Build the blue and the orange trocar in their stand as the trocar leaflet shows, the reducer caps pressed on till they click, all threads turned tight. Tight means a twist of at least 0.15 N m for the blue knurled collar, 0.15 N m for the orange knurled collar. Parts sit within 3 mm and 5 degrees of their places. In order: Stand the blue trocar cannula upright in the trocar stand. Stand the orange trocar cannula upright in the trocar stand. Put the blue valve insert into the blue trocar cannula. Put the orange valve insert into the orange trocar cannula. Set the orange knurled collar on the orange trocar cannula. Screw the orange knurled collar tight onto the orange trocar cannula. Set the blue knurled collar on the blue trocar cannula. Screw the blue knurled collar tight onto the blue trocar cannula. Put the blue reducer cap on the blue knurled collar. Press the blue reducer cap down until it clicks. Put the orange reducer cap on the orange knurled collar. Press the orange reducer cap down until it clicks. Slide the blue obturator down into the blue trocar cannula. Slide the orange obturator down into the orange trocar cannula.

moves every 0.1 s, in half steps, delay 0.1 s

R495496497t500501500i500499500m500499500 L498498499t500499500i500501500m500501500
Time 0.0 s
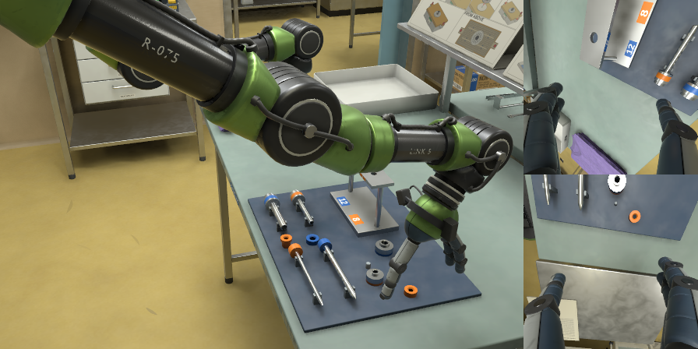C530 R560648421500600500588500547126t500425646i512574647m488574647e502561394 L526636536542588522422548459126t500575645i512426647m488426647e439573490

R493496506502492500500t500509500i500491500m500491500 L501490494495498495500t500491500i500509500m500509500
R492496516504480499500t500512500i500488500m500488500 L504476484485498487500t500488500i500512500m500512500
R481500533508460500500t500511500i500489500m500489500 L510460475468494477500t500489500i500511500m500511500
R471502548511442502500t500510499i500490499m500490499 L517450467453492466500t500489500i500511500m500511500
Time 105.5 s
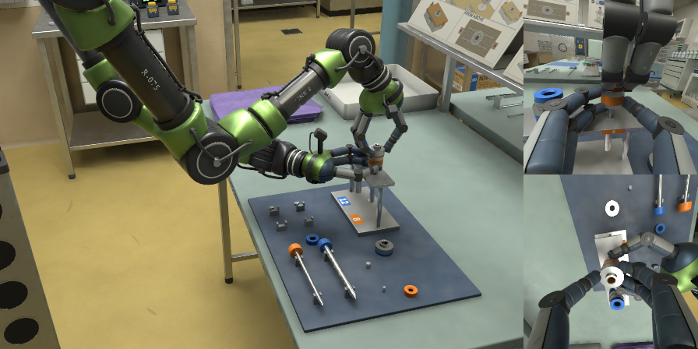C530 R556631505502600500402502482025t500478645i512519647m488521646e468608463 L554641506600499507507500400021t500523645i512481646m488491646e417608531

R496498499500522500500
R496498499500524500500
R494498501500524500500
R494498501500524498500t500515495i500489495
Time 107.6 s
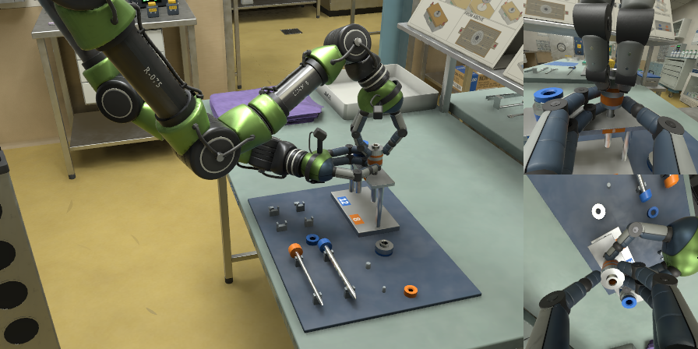C530 R555631505502600500401502516023t500479644i512517646m488522646e468607465 L553641506600500506506500400020t500522644i512480647m488490647e417608531

R496498499500518500500
R496498499500518500500
R496498499500518500500
R496498501500518500500
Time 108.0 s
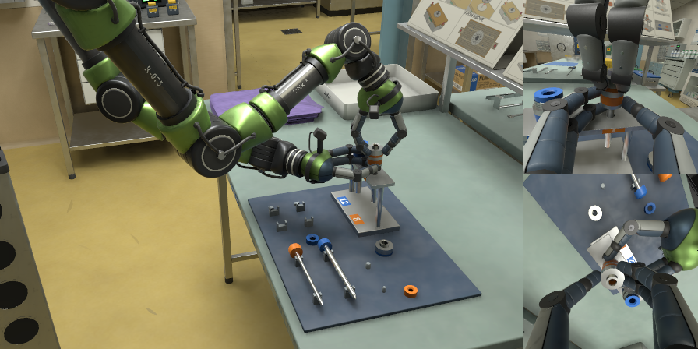C530 R555631505502600500403502525023t500479644i512517646m488522646e469607466 L553641506600500506506500400021t500522644i512480647m488490647e417608531

R496496501500518500500 Lt500488497i500515494m500515493
L500496500t500486496i500517493m500517492
Lt500484495i500518493m500518492
Lt500482494i500519492m500519491
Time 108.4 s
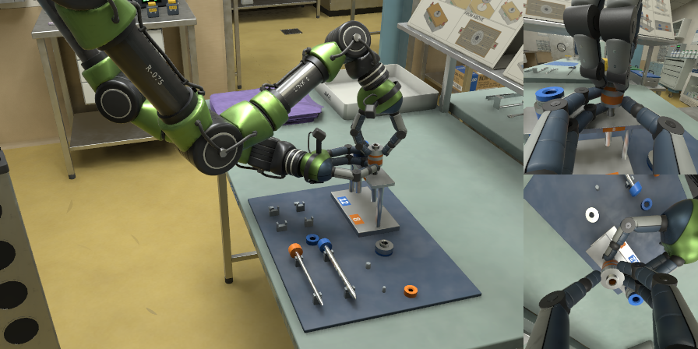C530 R555631505502600500406502533023t500479644i512517646m488522646e469606467 L553641506600500506506500400019t500522644i512481646m488491647e416608531

hold
Lm500518491
hold
R496498501500504500500
R494498501500508500500
R492498500500512500500
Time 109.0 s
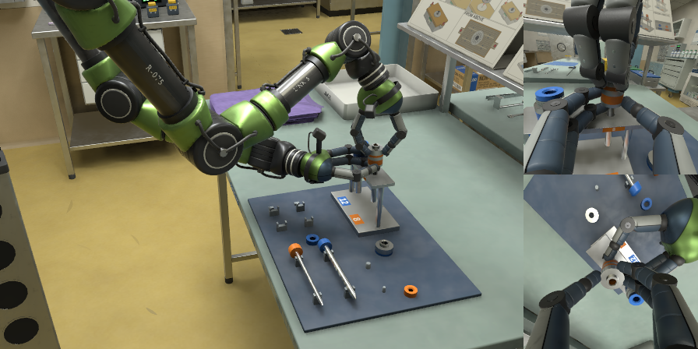C530 R555631505502600500406502534023t500479644i512517646m488522646e469606467 L553641506600500506506500400019t500522644i512481646m488491647e416608531

R492496500500516500500i500488495
R492496502500516500500
R494496501500516500500
R494498501500516500500i500490497m500481493
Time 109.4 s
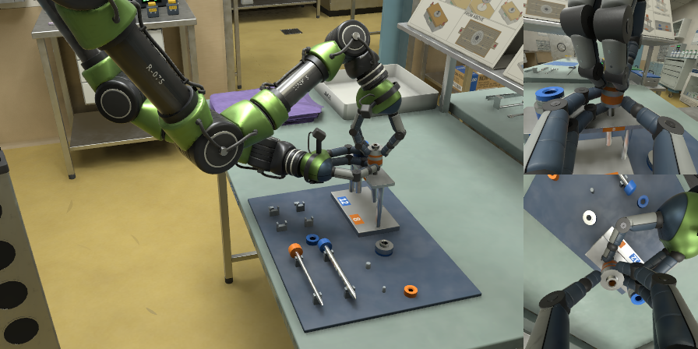C530 R555631505502600499409502542022t500479644i512515645m488522646e470606468 L553641506600500506506500400019t500522644i512481646m488491647e416608531

R495496503500516500500
R495496503500514500500
hold
hold
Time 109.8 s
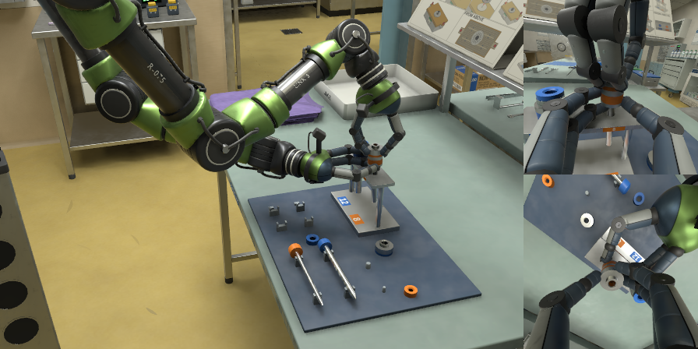C530 R554631505502600499413502550022t500479644i512514645m488522646e470605469 L553641506600500506506500400019t500522644i512480646m488491647e416608531

Ri500493497
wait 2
R496498501500482500500
R498498500500468500500 Lt500487496i500515494m500514493
R498498500500468500500 Lt500495499i500505498m500505498
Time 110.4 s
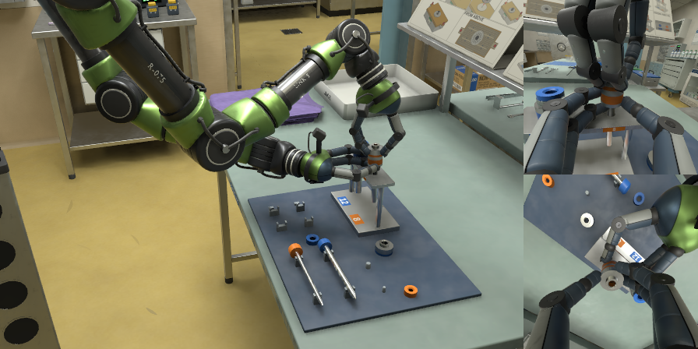C530 R555631505502600499411503546022t500479644i512514645m488522646e470605469 L553641506600500506506500400019t500522644i512481646m488491646e416608531

Lt500501500i500499500m500499500
Lt500502500i500498500m500498500
Lt500503500i500497500m500497500
Lt500504500i500496500m500496500
